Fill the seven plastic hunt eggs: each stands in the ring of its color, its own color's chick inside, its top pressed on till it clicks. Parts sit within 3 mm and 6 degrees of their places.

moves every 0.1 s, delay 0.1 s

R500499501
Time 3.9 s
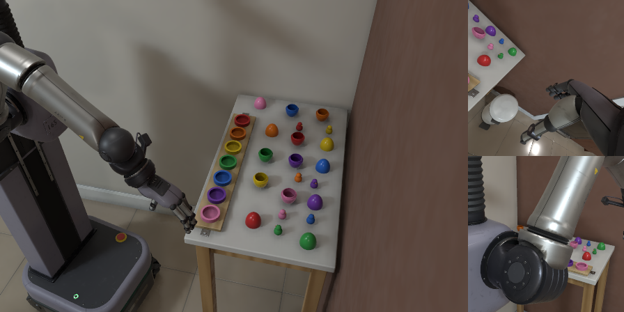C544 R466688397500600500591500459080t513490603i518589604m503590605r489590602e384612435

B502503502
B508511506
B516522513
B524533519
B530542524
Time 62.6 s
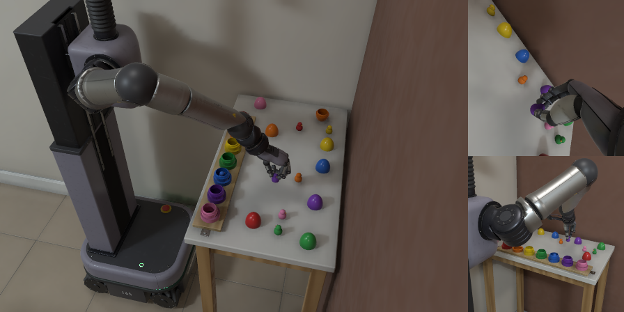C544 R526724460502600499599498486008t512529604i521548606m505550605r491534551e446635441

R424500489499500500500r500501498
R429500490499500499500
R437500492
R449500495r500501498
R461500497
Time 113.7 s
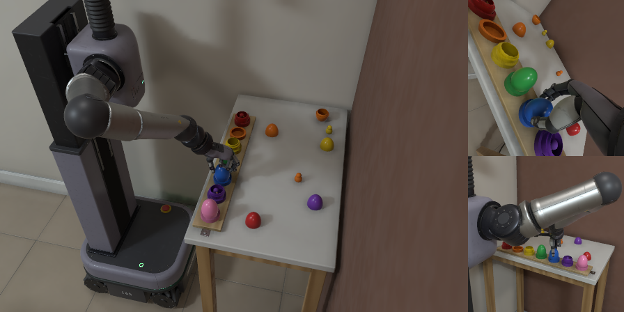C544 R491730472501600500599499512034t511515604i521560605m505562604r492536547e426643425

hold
hold
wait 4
R500504500t502517497i499493499m500492499
R500500500t500502500i500499500m500499500
R500499500t500499500i500501500m500501500
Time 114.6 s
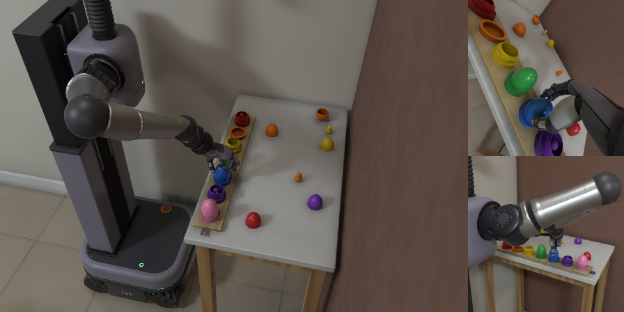C544 R491730472501600500599499512034t511515604i521560605m505562605r492536547e425643425

R500496500t500497500i500503500m500502500
R499486500t500497500i500504500m500504500
R502474500500501500500t501493500i500508500m500507500r500499502
R514468496500503500500t501493500i500509500m500509500r500499504
R530469491500506500500t502495500i499507500m500506500r500499504
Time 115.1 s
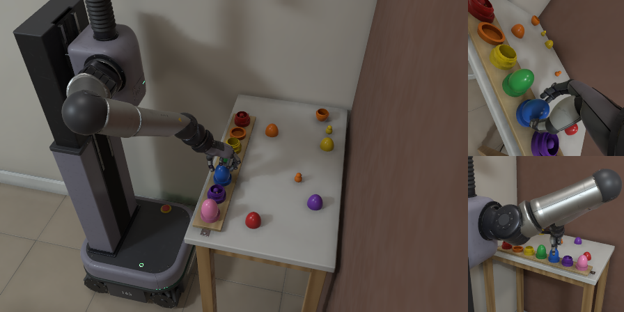C544 R491727472500600500599500512043t510510604i521565605m505567605r492536548e423640426

R547478486500509500500r500499504
R558487483500510500500t501501500i499500500m500499500r500499504
R564495481500510500500i500499500
R566498481500510499500r500499502
R566499480500510499500t500501500r500499501
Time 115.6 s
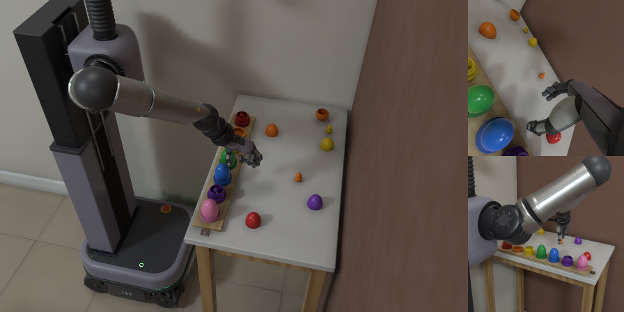C544 R508719466499600500600501501053t512506604i520572605m505572605r492534554e432631434

R566499480500510499500
R566499480500510499500r500500501
R566500479500510499500
R566503480499510499500
R564508480499510499500
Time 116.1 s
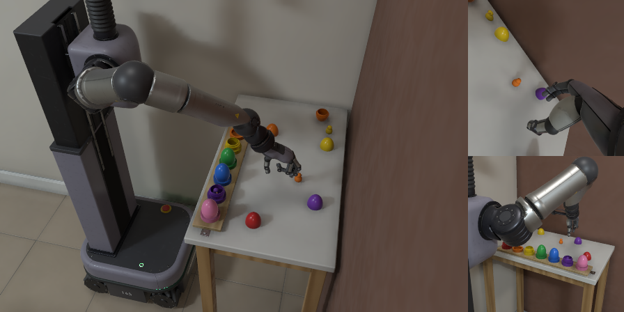C544 R534719458499600500599501488052t512507604i520571605m505571605r492534555e449635443

R556516483499510499500
R545523486500510499500
R530526490500510499500
R518524494500509499500
R508517497499507500500
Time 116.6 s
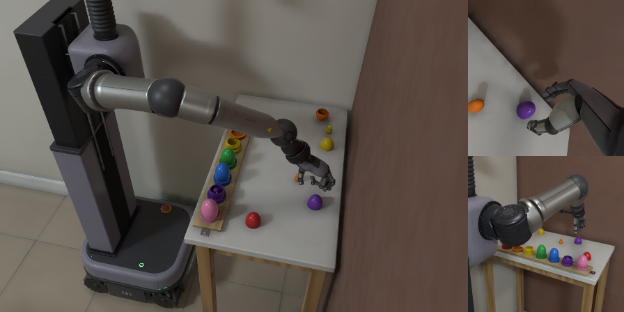C544 R555725451500600501597500475052t512507604i520571605m505571605r492534556e463651450

hold
hold
hold
hold
hold
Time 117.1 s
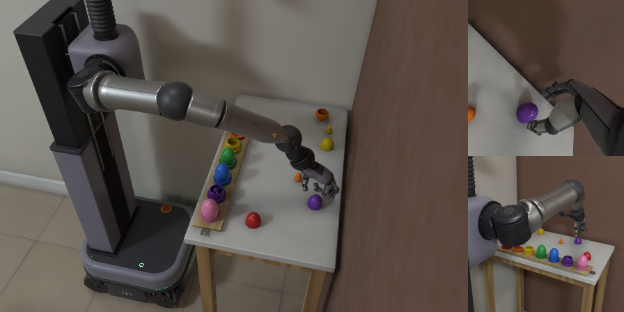C544 R557730450500600500595500469052t512507604i520571605m505571605r492534556e466654453

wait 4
R498513501e501509498
R498526501t500501500
R498531501t500506500i500497500m500498500r500500499
R499527501t500504500i500496500m500497500r499500500
R500517501t500511500i500489500m500489500r499500500
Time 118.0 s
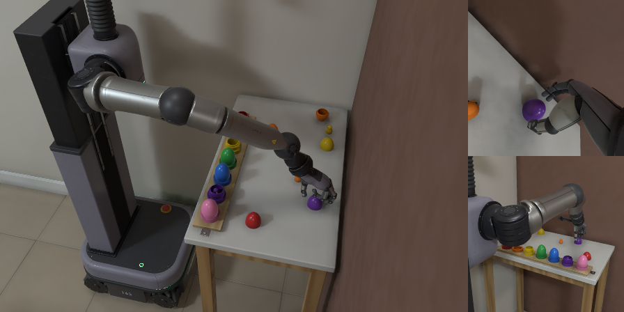C544 R557737450499600500595501469048t512510604i520570605m505570605r492534555e467658453

Rt500511500i500488500m500488500r500500501
R499503501t500511500i500489500m500488500
R499499501t501503500i499500500m500501500r501500500
R498488501t501509498i499499499m500500499r500500498
R494474501t502515497i499497499m500498498
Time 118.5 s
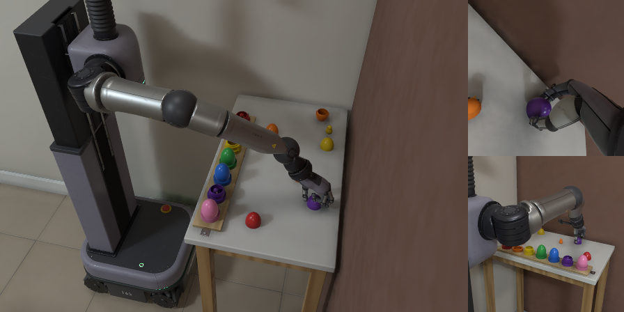C544 R557739450500600500595500469036t512514605i520562606m505563606r492534556e468661454

R481461502500499500500t501513497i499494499m500495498r500500497
R464457503500497501500t501513497i499490498m500491498
R446466504501496502500r500500498e464446478
R435478505501496503500r500500498e459450478
R428490505501496504500t500514497r500500498
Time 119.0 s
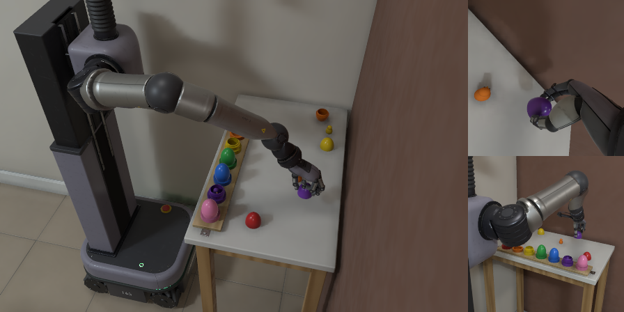C544 R546727450499600500596501471033t513517604i520562605m505562605r492534552e461646450

R425496506501496504500
R424499506501495504500m500494498r500500498e455469481
R423499506501495504500
R423500506501495504500
R425500506501496504500t502514497r500501498
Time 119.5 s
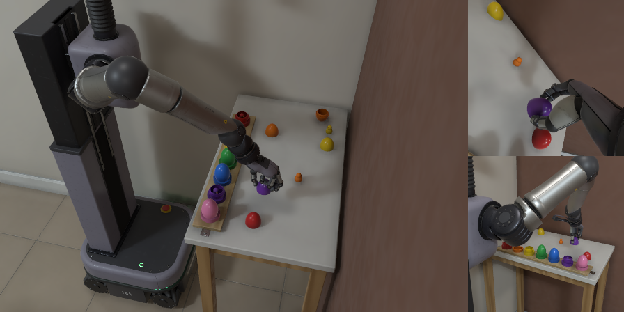C544 R517725452495600501597505477032t512517604i520562605m505562605r492534550e444631442

R430500507501495504500
R438500507501495504500
R450500506501495504500
R462501505501496504500t501514497r500501499
R477501503
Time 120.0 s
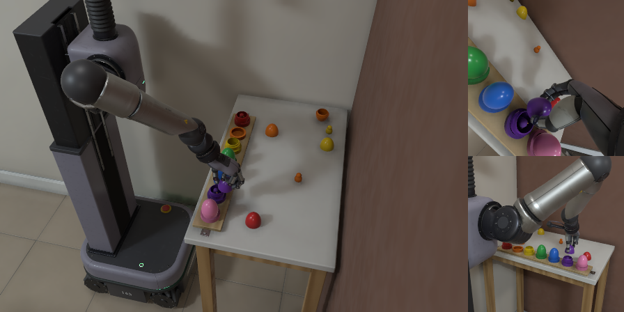C544 R492725454491600502598509484032t513517604i520562605m505562605r492535548e425628434

hold
R496500501500499502500
hold
hold
hold
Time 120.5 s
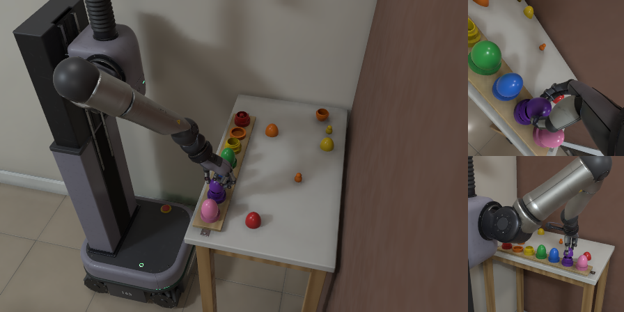C544 R488725454488599502598512486034t512516604i520562605m505563605r492536547e421626434

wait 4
R500500501
hold
Ri500493499
hold
hold
R501503501t502523494i498489498m500489497
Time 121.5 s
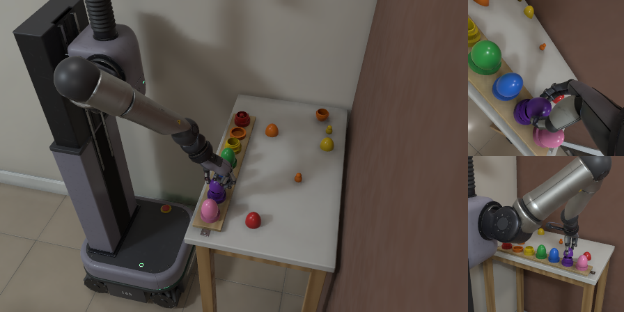C544 R488725454488599502598512486034t512516604i521562605m505563605r492536547e422626434

R501506501t502528491i498486497m500487496
R501508501t502529491m500486496
R500507501i498485497
R498504501t503528491
R496502502500500499500
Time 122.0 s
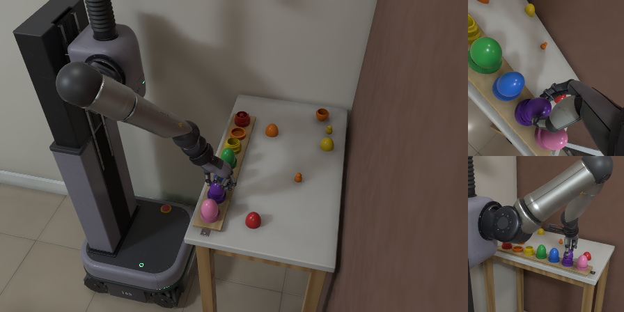C544 R488728454488599502598512486033t512517604i520562605m505563605r492536547e423628433

R496502502499500496500
R497503502499500492500
R498505501499500490500
R499506501499500490500
R499507501499500493500
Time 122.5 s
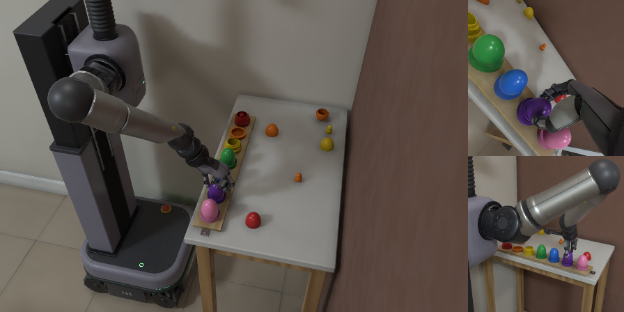C544 R488729454495600501599505486033t512517604i520562606m505563605r492536547e418634428

R499509502
R500511501
R500512500
R500512500
hold
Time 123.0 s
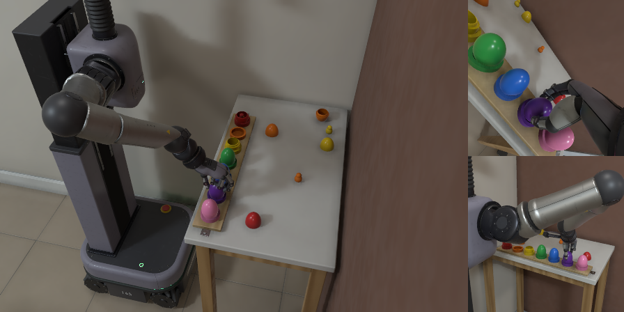C544 R488730455501600500599499486033t511516604i520561606m505563605r492536547e415641424

hold
hold
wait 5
R500505499t503524494i499488497m500489497
R500500499t501509499i499496499m500496499
R500499499t500499500i500501500m500501500
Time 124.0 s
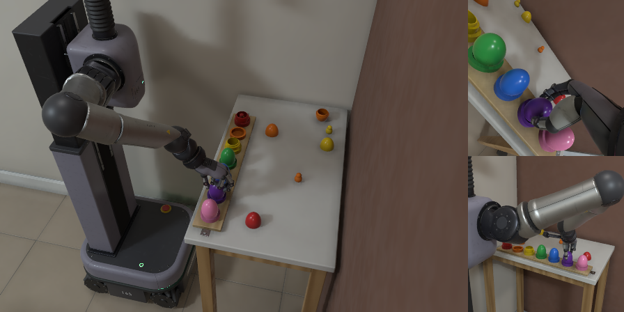C544 R488730455501600500599499486034t511516604i521561605m505563605r492536547e415641424

R500497500t500498500i500502500m500502500
R500487501t500497500i500503500m500503500
R501477500t500496500i500504500m500504500
R510472493500502500500t501491500i499510500m500509500r500499503
R520475485500504500500t501493500m500506500r500498505
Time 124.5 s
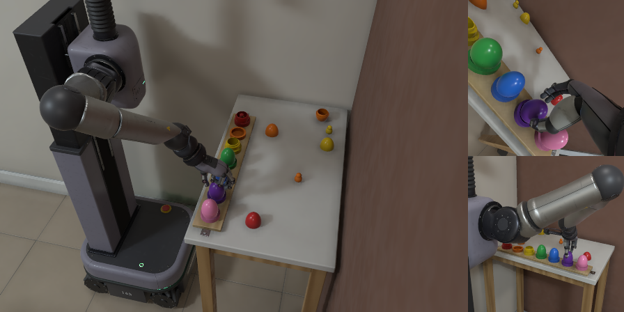C544 R488726454500600500599500486042t511511604i520565605m505567605r492536547e414637425

R533483475500506500500t502496500i500506500m500504500r500498506
R542491468500506500500t501501500i500500499m500500501r500499505e529485516
R546499464500506500500i500499500m500499500e537492515
R547504463499506499500i500499500m500499500r500500502e540498514
R542511468499506499500e538508508
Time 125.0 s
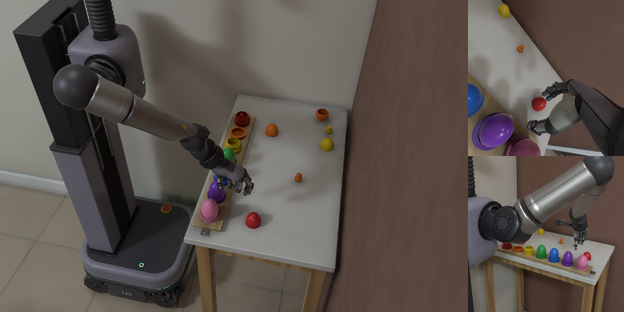C544 R501721443499600501598501478052t512507604i520572605m505571605r492534554e421629432

R534517473499507499500r500500501
R523521482500507500500
R513521489500506499500
R506515495500504499500
hold
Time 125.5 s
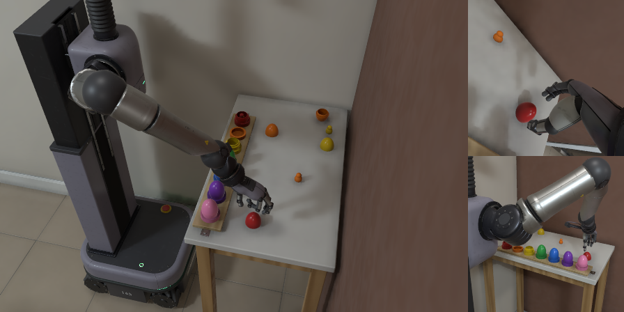C544 R512728434500600500595500470051t512507604i520572605m505571605r492534555e434634433

hold
hold
hold
R500514502
R500527502t500501500
R500532502t501506500i500497500m500498500
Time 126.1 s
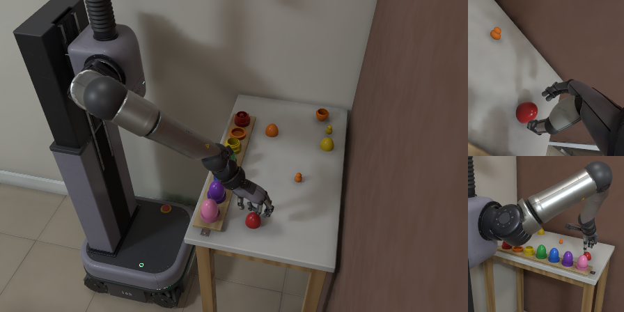C544 R513730434501600500595500469051t512507604i520572605m505571605r492534555e434637432

R500527500t500504500m500497500
R500517501t500511500i500489500m500489500
Rt500511500i500488500m500488500
Rt500510500i500488500m500488500
R499499501t500502500i500501500m500500499
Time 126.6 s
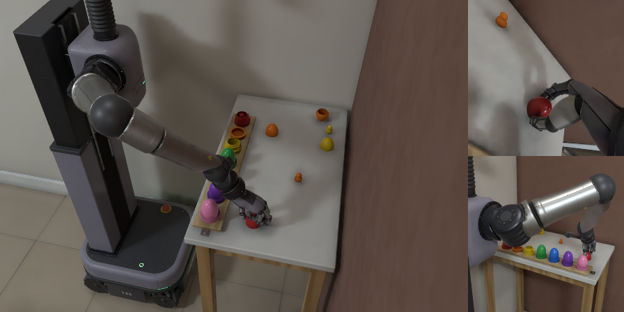C544 R513740434501600500595500469036t512515605i520563606m505564606r492534555e436645428

R499488502t501509498i499500499m500499498r500500498
R499474505500500501500t502515497i499498499m500497498
R499459518500498501500t501513497i499496499r500500497
R498453534500496502500t501513497i499491498m499491498
R497461551500493502500r500500498
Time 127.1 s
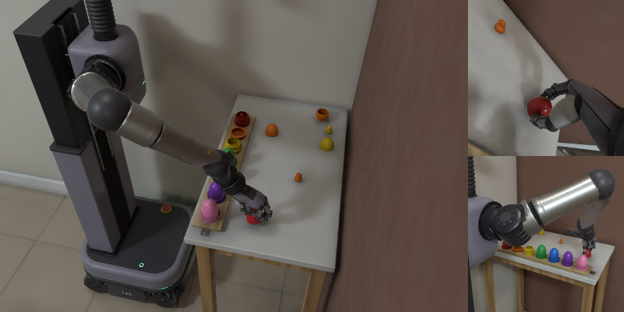C544 R513734436500600500595500469034t513517604i520564605m506565605r492534553e435640430

R496474563500492502500r500500498
R496487571500492503500t500513497i500493499m500492498r500500498
R496494574500492503500
R496498576500492503500r500500498
R496499577500492502500
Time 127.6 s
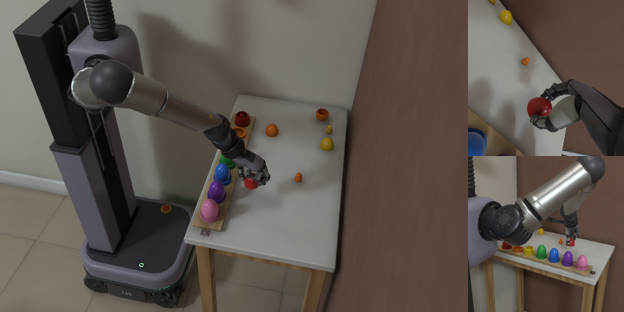C544 R512723459497600500598503478033t513517604i520562605m505563605r492534550e438630439

R495500577500492502500
R495499577501492502500i499494499r500501498
R495500577501492502500
R496499576501492502500
R496500577501492502500
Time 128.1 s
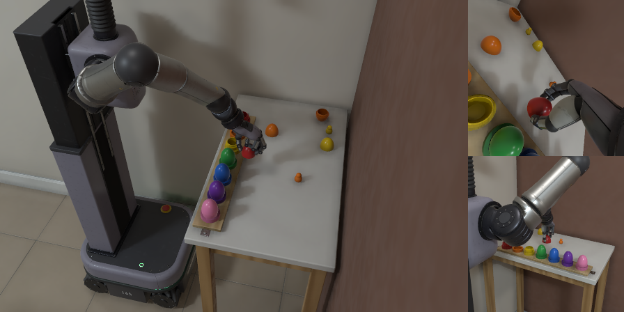C544 R510723488494600500599506489033t513517604i520562605m505563605r492534548e449628451

R496500576500492502500r500501500
R495500577500492503500
R495499575500492502500
R495499571501491502500
R496500563501491502500
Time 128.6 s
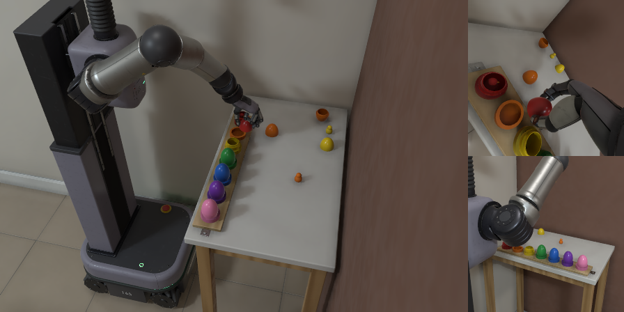C544 R509723518491600499600509500033t513517604i520562605m505563605r492535547e459628470

R497504549501492503500
R498507535501493502500
R498506520501495502500
R499504510
R499501504500498500500
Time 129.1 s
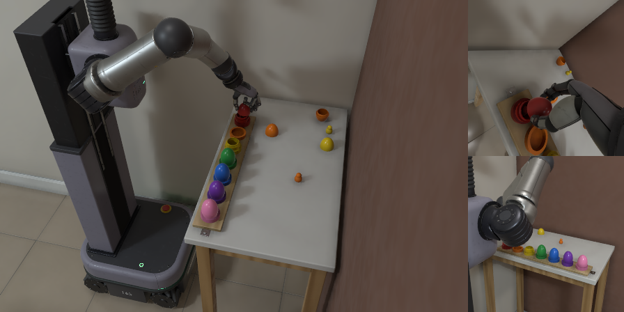C544 R508725537488599499599512510033t513517604i520562605m505563605r492536547e464631482

hold
hold
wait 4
R500499499
hold
hold
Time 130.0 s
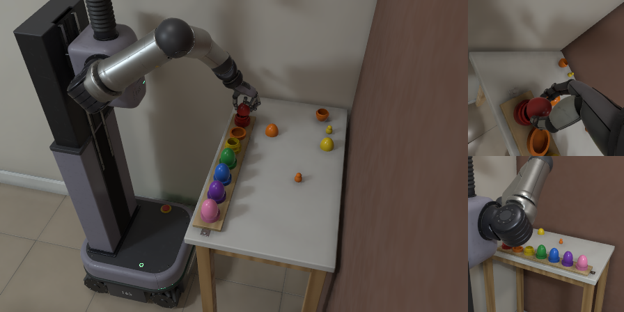C544 R508725537488599498599512512034t513516604i520562605m505563605r492536547e464631482

R499500500
hold
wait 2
R499503501t501523494i499490498m500489497
R498506501t502528492i499487498m500486496r500501500
R497508501t502529491i498487497
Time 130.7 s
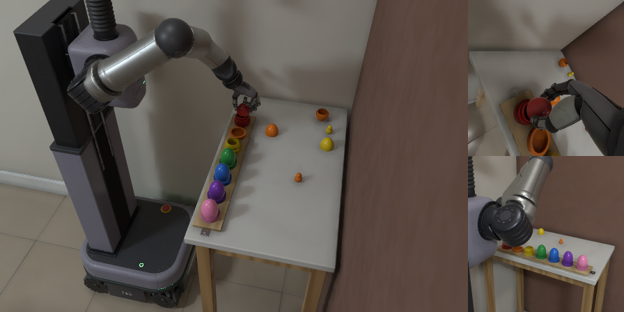C544 R508726537488599498599512512034t512516604i520562605m505563605r492536547e464631482

R498507501i498487497
R497505500m500485495
R497503500
R496502500501500496500e501501499
R497503499501500492500
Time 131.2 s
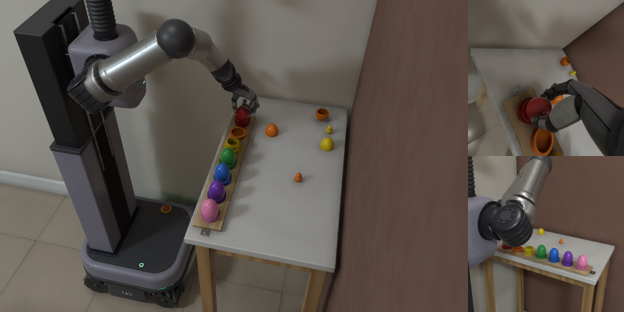C544 R507728537488599498599512512033t512517604i520562605m506563605r492536547e465632483

R498504499501500490500
R499505499501500490500
R499507500
R499509500
R500510500
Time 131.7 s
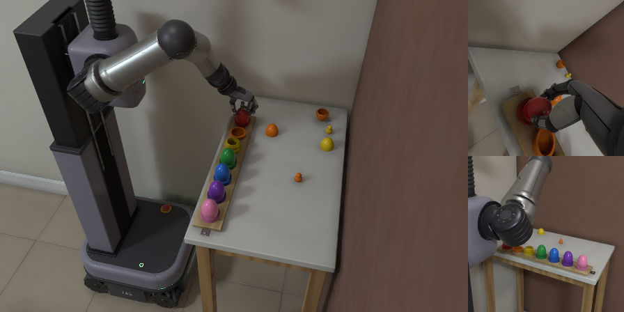C544 R507730537500600500599500512033t512517604i520562605m506563605r492536547e466632483

R500512499
hold
R500511499
hold
hold
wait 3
